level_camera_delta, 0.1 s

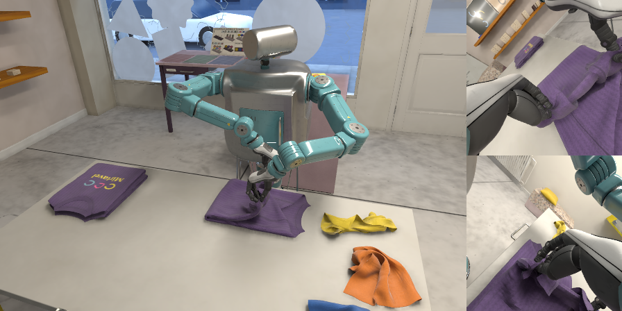R 123 701 1122, 0 100 0, 94 0 -33, 0, tips 13 43 123, 26 52 124, 4 56 125. L 67 701 964, 0 100 0, 94 0 -33, 0, tips 11 -41 123, 21 -54 125, 3 -56 125. Base. Camera 1618, -2 48 88, 100 4 0

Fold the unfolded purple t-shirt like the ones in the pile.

R516517495500500500500t506529484i494485492m501489495 L516517494500500500500t508469484i499521490m501510495 B500500500
